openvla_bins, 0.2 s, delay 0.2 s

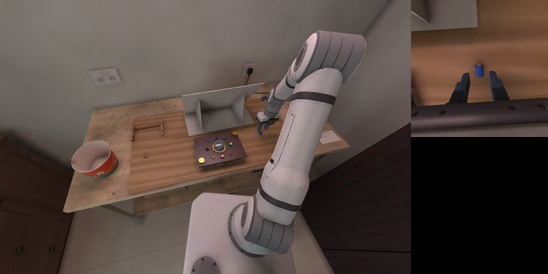R 327 -51 857, 0 58 81, 96 -22 16, 33. Base. Head 5 54. Camera 1543, 0 -59 -81

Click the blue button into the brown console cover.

128 134 136 128 128 128 76 128 128 128 128 128
